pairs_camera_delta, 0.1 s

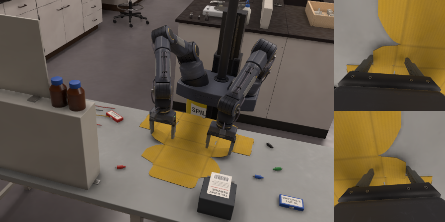R -20 105 1468, -1 86 52, -93 -20 30, 91. L 227 165 1396, -9 84 54, -93 -26 24, 91. Base. Camera 893, 5 -85 -53

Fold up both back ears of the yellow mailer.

R: position x=+19 y=-20 z=-20 rotation rx=-1.0 ry=+1.1 rz=-1.8 grip=-1 | L: position x=-16 y=-29 z=-10 rotation rx=+0.8 ry=-0.8 rz=+1.8 grip=-1 | base forward=+0 left=+0 turn_left=+0.0
